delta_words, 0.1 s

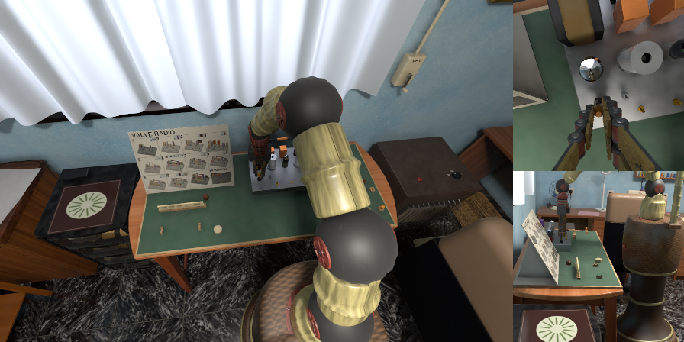R 15 842 581, 1 100 0, 100 -1 -5, 12. Base. Camera 959, 0 82 57, 100 0 0

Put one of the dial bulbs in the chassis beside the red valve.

R right 1 down 3 near 1 tipaway 0 close 12 B500500500
